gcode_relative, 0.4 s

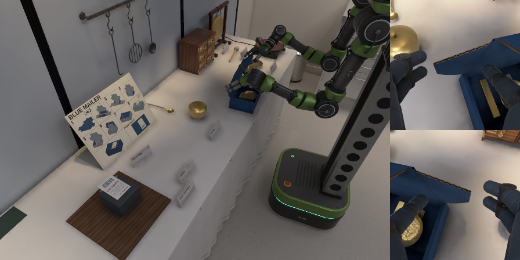R 587 -154 189, 71 25 -65, 32 -95 -1, 73, tips 0 -46 145, 12 45 146, -12 45 147. L 595 145 186, 70 -28 -66, -36 -93 1, 73, tips 0 46 145, 12 -44 147, -12 -45 147. Base. Camera 316 1402 1006, 27 -69 -67, -93 -38 1

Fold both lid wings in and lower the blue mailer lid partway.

T1 G91 G1 X12.2 Y5.3 Z-12.0 A0.0 B0.0 C0.0 S73.8
T2 G91 G1 X9.5 Y-4.5 Z-9.9 A0.0 B0.0 C0.0 S73.8
